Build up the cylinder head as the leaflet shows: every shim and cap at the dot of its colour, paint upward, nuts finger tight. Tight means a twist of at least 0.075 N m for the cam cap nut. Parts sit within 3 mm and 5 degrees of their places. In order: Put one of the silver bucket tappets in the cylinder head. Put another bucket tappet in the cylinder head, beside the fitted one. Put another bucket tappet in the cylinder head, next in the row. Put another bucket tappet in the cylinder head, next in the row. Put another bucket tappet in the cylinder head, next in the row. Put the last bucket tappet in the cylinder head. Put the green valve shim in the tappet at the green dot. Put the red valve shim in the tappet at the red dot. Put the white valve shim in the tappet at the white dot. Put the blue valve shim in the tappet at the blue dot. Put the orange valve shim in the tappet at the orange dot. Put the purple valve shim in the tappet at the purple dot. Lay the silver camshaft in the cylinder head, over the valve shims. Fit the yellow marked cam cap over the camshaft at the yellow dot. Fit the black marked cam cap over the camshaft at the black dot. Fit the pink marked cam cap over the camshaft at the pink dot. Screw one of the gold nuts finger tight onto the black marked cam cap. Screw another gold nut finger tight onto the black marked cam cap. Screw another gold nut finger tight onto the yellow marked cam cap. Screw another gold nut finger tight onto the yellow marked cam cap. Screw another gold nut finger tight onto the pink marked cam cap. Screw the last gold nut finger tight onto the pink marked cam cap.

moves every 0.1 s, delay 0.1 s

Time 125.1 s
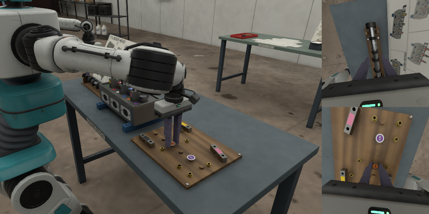C526 R512624431500600500419500441026e496535360 L405609583500600500580500560045e333534562

R494469509
R488463518e505488510 Le500500499
R482462528e510484519
R478465534e513484528
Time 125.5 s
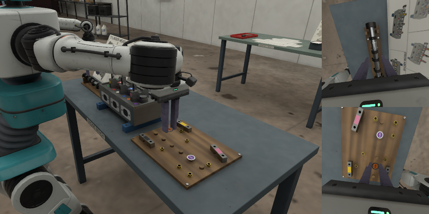C526 R509611437500600500419500441026e497532362 L405609582500600500580500559045e333534562

R476468536e513483533
R475468538e512481535
R475467538
R476468537
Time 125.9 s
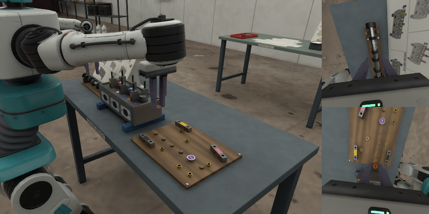C526 R498596453500600500419500441026e502525376 L405609583500600500580500560045e332534562

R476468537
R476469538
R475471539
R474476540e495480545
